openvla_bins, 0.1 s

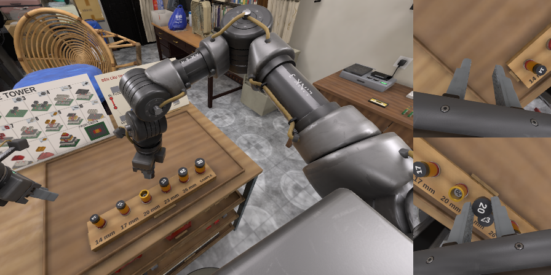R -182 106 539, -21 68 71, 9 -71 70, 27. L -444 156 467, 10 53 84, 93 26 -27, 32. Base. Camera 598, 0 -71 -71

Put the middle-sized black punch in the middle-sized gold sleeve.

123 139 125 126 125 125 0 114 124 131 129 125 125 75 128 128 128
